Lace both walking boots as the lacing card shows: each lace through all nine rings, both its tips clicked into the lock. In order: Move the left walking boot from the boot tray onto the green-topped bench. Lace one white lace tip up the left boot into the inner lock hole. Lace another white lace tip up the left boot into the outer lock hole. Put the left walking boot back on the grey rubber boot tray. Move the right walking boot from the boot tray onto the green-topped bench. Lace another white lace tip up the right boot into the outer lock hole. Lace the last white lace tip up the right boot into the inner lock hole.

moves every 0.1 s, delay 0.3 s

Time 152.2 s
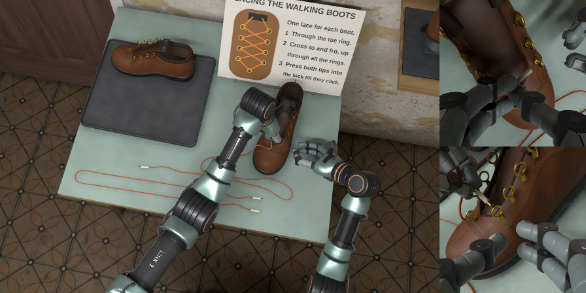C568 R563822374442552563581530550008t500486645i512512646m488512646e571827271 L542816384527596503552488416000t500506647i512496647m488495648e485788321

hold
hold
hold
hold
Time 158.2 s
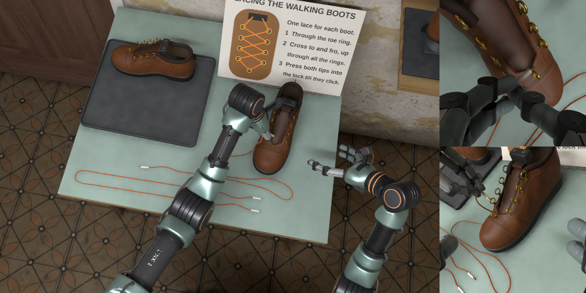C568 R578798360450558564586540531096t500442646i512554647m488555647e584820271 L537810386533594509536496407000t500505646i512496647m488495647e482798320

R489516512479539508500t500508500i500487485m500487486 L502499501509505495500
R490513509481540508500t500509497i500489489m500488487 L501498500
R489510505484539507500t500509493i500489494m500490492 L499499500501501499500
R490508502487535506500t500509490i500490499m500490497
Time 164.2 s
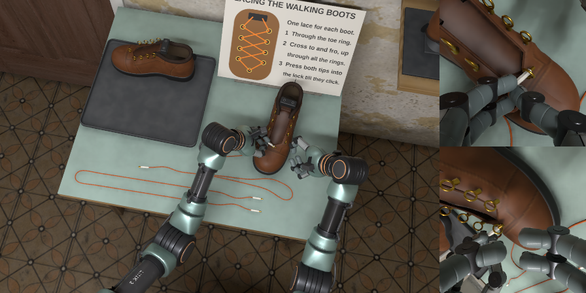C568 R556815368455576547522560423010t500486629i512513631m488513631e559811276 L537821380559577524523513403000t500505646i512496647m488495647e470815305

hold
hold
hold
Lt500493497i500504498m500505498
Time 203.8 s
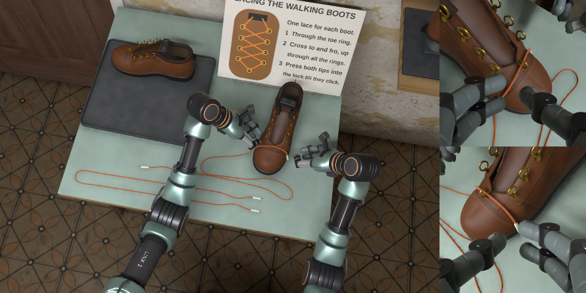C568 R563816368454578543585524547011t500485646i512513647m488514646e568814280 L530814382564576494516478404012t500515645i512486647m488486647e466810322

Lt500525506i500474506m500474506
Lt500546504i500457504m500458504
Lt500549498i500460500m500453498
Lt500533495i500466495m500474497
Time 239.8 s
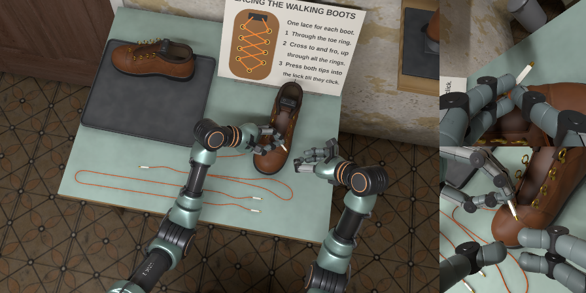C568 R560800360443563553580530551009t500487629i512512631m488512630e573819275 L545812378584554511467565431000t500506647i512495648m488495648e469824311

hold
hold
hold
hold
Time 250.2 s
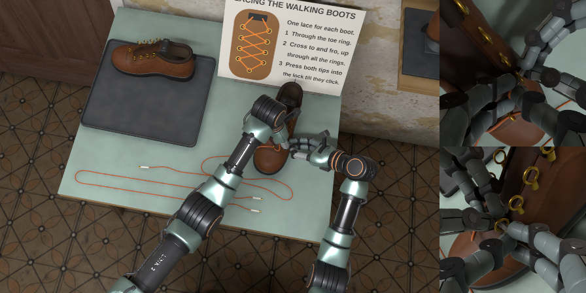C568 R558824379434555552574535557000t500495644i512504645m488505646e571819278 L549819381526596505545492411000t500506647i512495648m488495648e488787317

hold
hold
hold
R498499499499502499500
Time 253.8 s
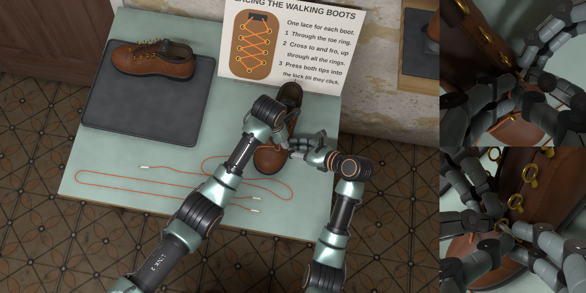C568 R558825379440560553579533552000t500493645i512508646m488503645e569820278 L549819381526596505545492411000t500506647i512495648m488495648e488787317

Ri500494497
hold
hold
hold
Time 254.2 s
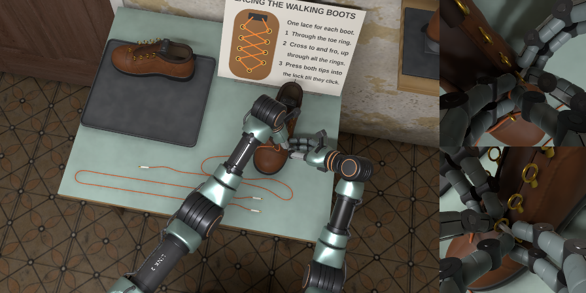C568 R558825379440560553579533552000t500493645i512508646m488503645e569820278 L549819381526596505545492411000t500506647i512495648m488495648e488787318

hold
hold
Lt500495498i500505498m500503498
Lt500500498i500500498m500499498
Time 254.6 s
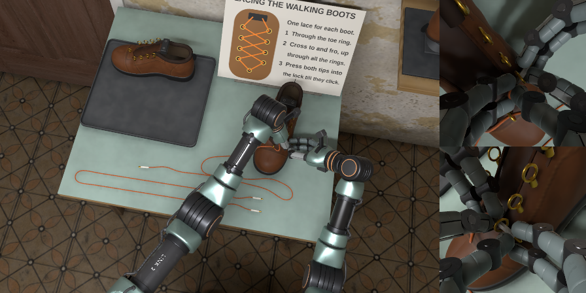C568 R558825379440560553579533552000t500493645i512507646m488503645e569820278 L549819381526596505545492411000t500506647i512495648m488495648e488787318

Lt500504499i500496499m500496499
Lt500505498i500495498m500495499
Lt500505499i500495499
Lt500502500
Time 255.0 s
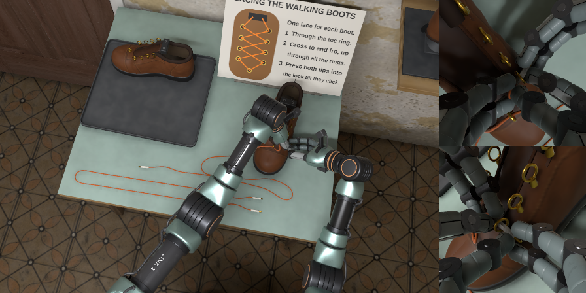C568 R558825379440560553579533552000t500493645i512507646m488503645e569820278 L549819381526596505545492411000t500506647i512494648m488494647e488787318

Li500499500m500499500
hold
hold
R501499498 L498496498
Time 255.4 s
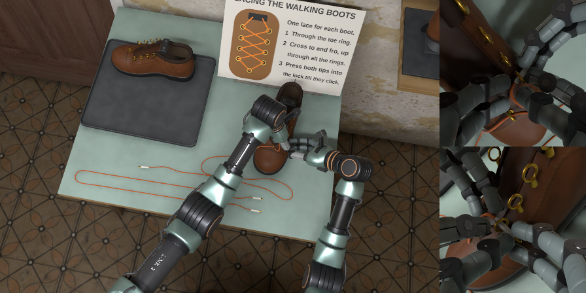C568 R558825379440560553579533552000t500493645i512507646m488503645e569820278 L549819381526596505545492411005t500512645i512490646m488490646e488787317

R503501497 L496493498
R506502496 L494488499
R508503496 L492484499t500504500i500496500m500496500
R508503497 L492484499t500513500i500487500m500487500
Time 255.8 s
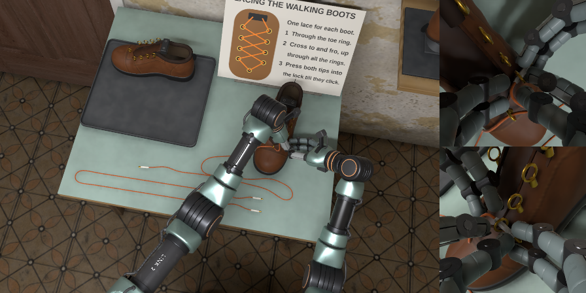C568 R558825379440560553579533552000t500493645i512507646m488503645e569820278 L549819381526596505545492411005t500511646i512489646m488490646e488787318

R507503497 L493487498t500515500i500485500m500485500
R505501497 L496492498
L498495499
hold
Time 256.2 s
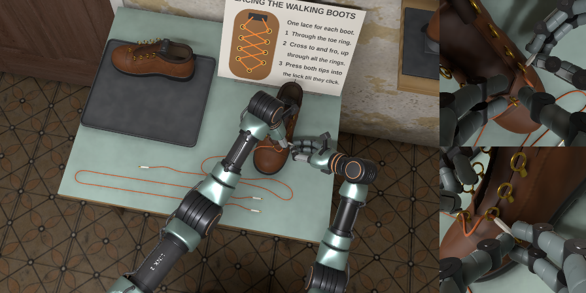C568 R561826377440560553579533552000t500493645i512507646m488503645e571821276 L546813382526596505545492411019t500519646i512483646m488483646e487785318

hold
hold
R499497498 L497498498503503498500
R498494496 L496498497506507496500
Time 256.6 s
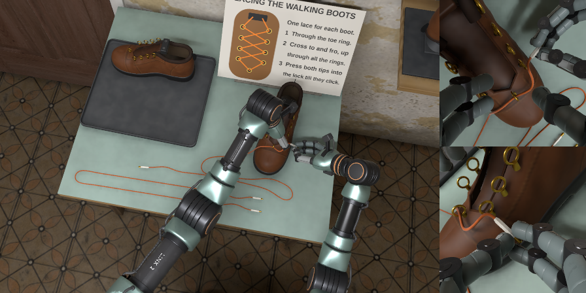C568 R563827377440560553579533552000t500493645i512507646m488503645e572821276 L546812382526596505545492411036t500527646i512474646m488474646e487785319

R494490494498502499500 L494498497510512494500
R490485493496504498500 L493496497514517492500
R485480494494507496500 L491495496517520490500
R483478496492509494500 L490496496518521490500
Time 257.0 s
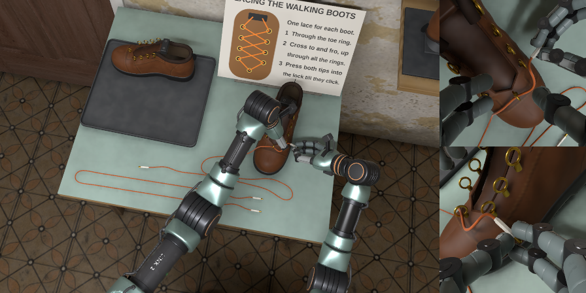C568 R562826376440560553579533551000t500493645i512507646m488503645e571822276 L545811381530595508539495408036t500527646i512474646m488474646e486793317

R484479498491510494500 L490496497519521489500
R488484498492508495500 L491496498519521489500
R493492498495505497500 L492496498518521489500
L493497498517520491500
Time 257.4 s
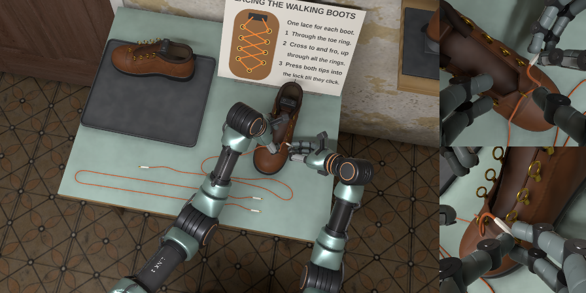C568 R557819375448567553585533541000t500493645i512507646m488503645e566821278 L542810381545587518516511402036t500527646i512474646m488474646e484805314

L498500498513516493500
R500499499 L503503498509511494500
L508506499505506497500
L511508499502502499500
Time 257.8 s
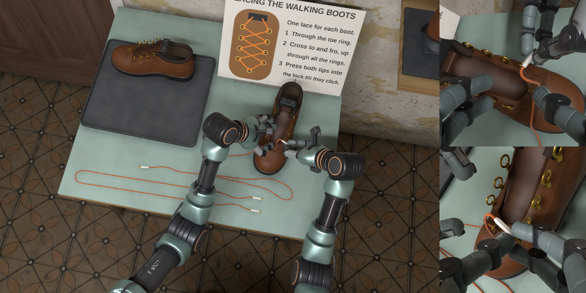C568 R554816374455573552589532532000t500493645i512507646m488503645e561818281 L539808381566572522488539409036t500527646i512474646m488474646e476818312

L512507499
L510507498
L507505499
L504503499
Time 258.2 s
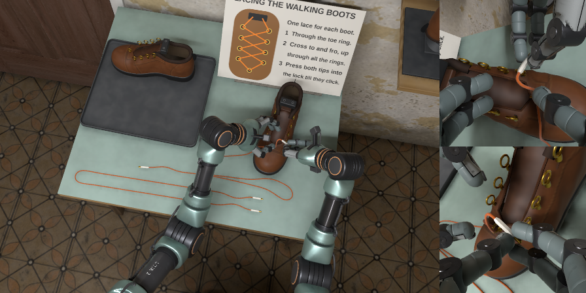C568 R554815374455573552589532532000t500493645i512507646m488503645e561818281 L543811380571567521483545412036t500527646i512474646m488474646e476820310

hold
hold
hold
hold
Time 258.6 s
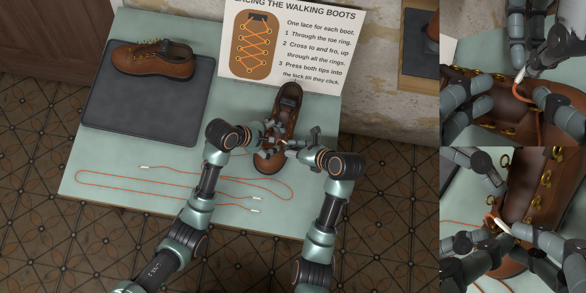C568 R554815374455573552589532532000t500493645i512507646m488503645e561818281 L546813380571567521483544412036t500527646i512474646m488474646e478820309

L500499499
hold
L501498499
hold
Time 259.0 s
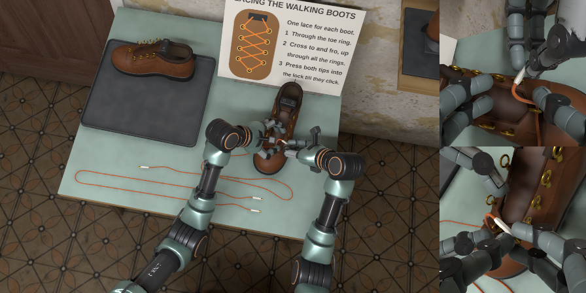C568 R554815374455573552589532532000t500493645i512507646m488503645e561818281 L546813380571567521483544412036t500527646i512474646m488474646e478820309

hold
hold
L499499500t500491500i500508500m500508500
L499499500500501500500t500498499i500501500m500501500
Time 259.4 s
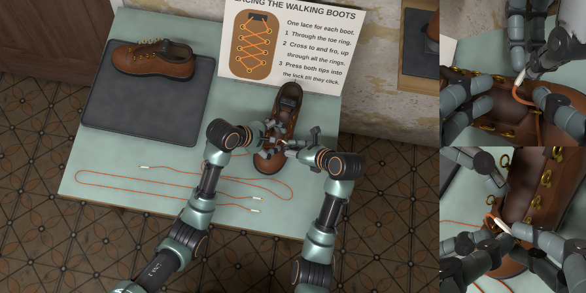C568 R554816374455573552589532532000t500493645i512507646m488503645e561818281 L546813380571568521483544412036t500527646i512474646m488474646e478820309

Lt500495498i500503499m500504499
L499499499501502499500t500495500i500504500m500505500
Lt500497500i500504500m500504500
Lt500497501i500503501m500504501
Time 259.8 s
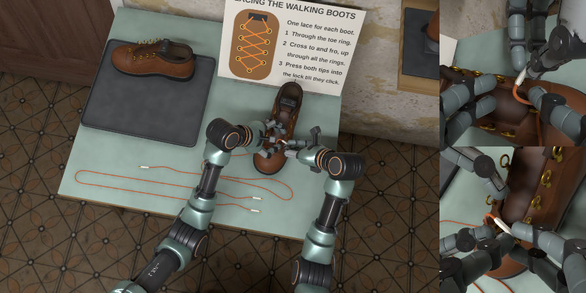C568 R554815374455573552589532532000t500493645i512507646m488503645e561818281 L546813380571568520483544412028t500522646i512478646m488478647e478820309

Lt500496500i500504500m500504500
Li500504500m500505500
Lt500496500i500505500m500505500
Lt500496500i500504500m500505500
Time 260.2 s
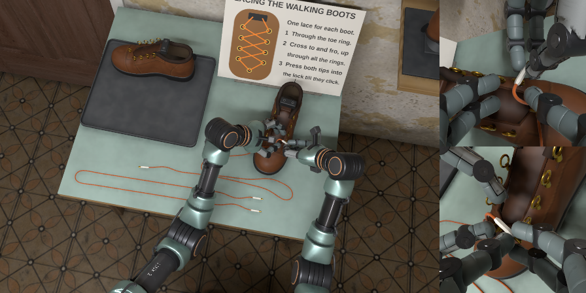C568 R554815374455573552589532532000t500493645i512507646m488503645e561818281 L546813380572567520482545413020t500519645i512481646m488482647e477820310

Lt500496500i500504500m500505500
Lt500496500i500505500m500505500
Lt500496500i500505500m500505500
Lt500496500i500505500m500505500
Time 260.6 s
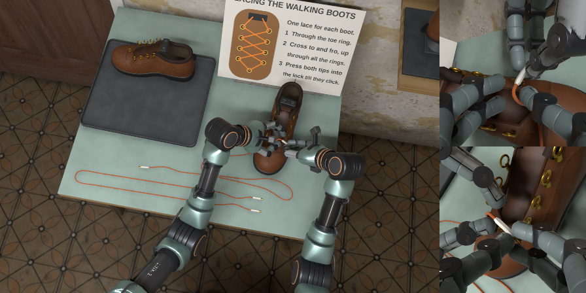C568 R554815374455573552589532532000t500493645i512507646m488503645e561818281 L546813380572567520482545413010t500513645i512486646m488488647e477820310

Lt500496500i500505500m500505500
Rt500503499i500495498 Lt500496500i500505500m500505500
Rt500501500i500498500m500499500 Lt500495500i500505500m500506500
Rt500499500i500501500m500501500 Lt500495500i500506500
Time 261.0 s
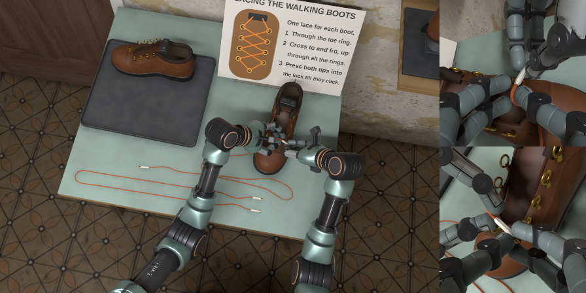C568 R554815374455573552589532532000t500493645i512507646m488503645e561818281 L546813380572567520482545413001t500509645i512491647m488493647e477820310

Rt500498500i500502500m500503500 Li500506499
Rt500497500i500503500m500504500 Lt500494498i500505498m500506498
Rt500497500 Lt500490496i500508497m500509496
Ri500502500m500503500 Lt500490495i500508496m500510496
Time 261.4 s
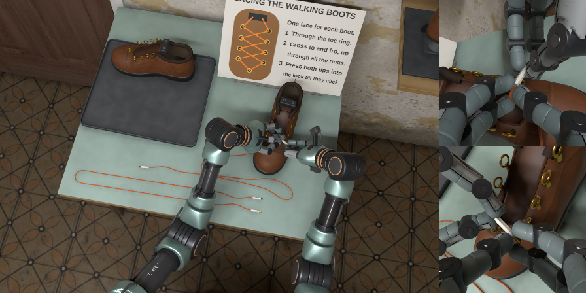C568 R554816374455573552589532532000t500492645i512509646m488503645e561818281 L546813380572567520482545413000t500507647i512494648m488495648e477820310

Rt500498500m500504501
Rt500498500i500501500m500505501 Lt500493497i500506497m500507497
R502498498 Lt500494497i500505498m500506497
R504498496i500501500m500503501 L499499500499498501500
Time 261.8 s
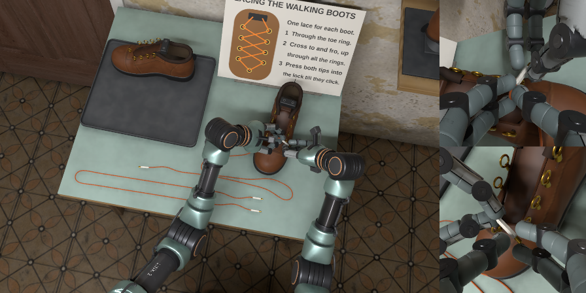C568 R554815374455573552589532532003t500489645i512511646m488507645e561818281 L546813380572567520482545413000t500506647i512495648m488497648e477820310

R509501495501497501500 L498498500496494502500
R512505496504493502500i500499500 L497497500492490502500
R516511501509488503500i500500501 L496496500488484503500
R517515506514484505500 L495496501484479504500
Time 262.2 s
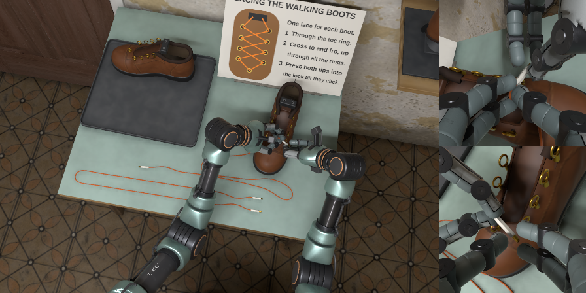C568 R555815374455573552589532532007t500487645i512512646m488511646e562818281 L546813380571567520482545412000t500507646i512495647m488497648e477820310

R515514507514485505500 L495496501483476505500
R511509506511490504500 L494495501483476505500
R506504503506494503500i500500499 L493495501482475505500
L493496502482477505500
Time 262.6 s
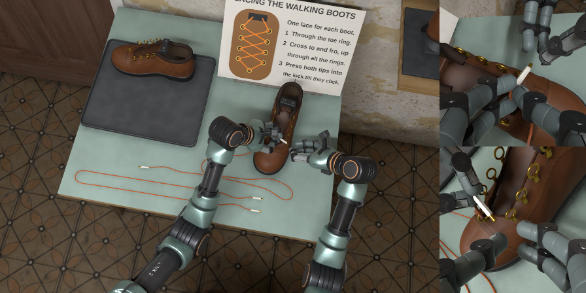C568 R562820375442563552580530552008t500487645i512512647m488512646e572819277 L544812381562575523504526404000t500507646i512495647m488497648e481815310

L495499502483480509500
L497503502484485512500
L501507502486492513500
L503510502489497512500
